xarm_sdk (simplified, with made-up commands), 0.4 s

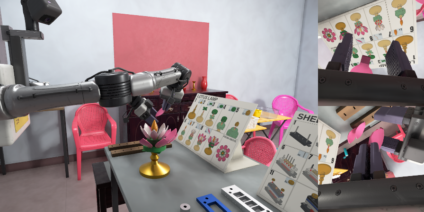R 673 -97 1014, -16 49 -86, -94 19 28, 4. L 637 -47 949, 71 -10 -70, 42 86 30, 56. Base. Camera 302 -934 1178, 37 91 -17, 93 -38 0
right.set_servo_cartesian([672.9, -97.4, 1014.5, 161.9, 25.3, -109.3])
right.set_gripper_position(36)
left.set_servo_cartesian([637.1, -47.2, 948.8, 156.9, 40.6, 138.7])
left.set_gripper_position(511)
base.move(0.0, 0.0, 0.0)

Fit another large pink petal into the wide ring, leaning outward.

right.set_servo_cartesian([630.5, -101.4, 1037.0, 186.4, 18.0, -66.7])
right.set_gripper_position(0)
left.set_servo_cartesian([666.9, 35.6, 884.6, 174.0, 40.5, 168.9])
left.set_gripper_position(532)
base.move(0.0, -0.2, 0.0)
